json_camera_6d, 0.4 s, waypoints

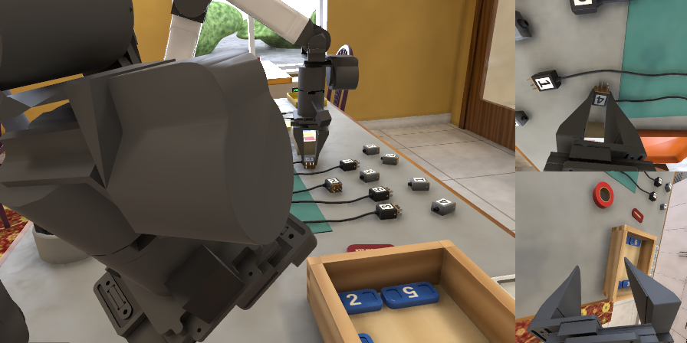R -39 79 344, 40 56 73, 68 -71 17, 75. L 113 -26 889, 1 93 37, -100 -2 7, 24. Camera 342, -5 -92 -38
{"right": {"position": [-0.039, 0.079, 0.344], "rotation": [-0.612, -0.428, 0.665, 0.684, -0.709, 0.173], "gripper": 0.075}, "left": {"position": [0.113, -0.026, 0.889], "rotation": [-0.073, 0.374, -0.924, -0.997, -0.019, 0.071], "gripper": 0.024}}

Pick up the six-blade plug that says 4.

{"right": {"position": [-0.044, 0.073, 0.365], "rotation": [-0.751, -0.308, 0.585, 0.585, -0.721, 0.372], "gripper": 0.075}, "left": {"position": [0.088, -0.057, 0.856], "rotation": [-0.190, 0.373, -0.908, -0.982, -0.052, 0.184], "gripper": 0.014}}
